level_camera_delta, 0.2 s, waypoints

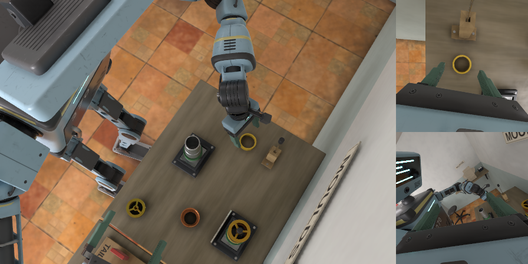R -131 827 69, 45 7 89, 79 44 -44, 110. L 137 1207 395, 24 94 -23, -67 -1 -74, 78. Camera 1268, -1 95 32, 100 1 0

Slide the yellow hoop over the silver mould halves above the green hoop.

R500500500 L507500492500493499500
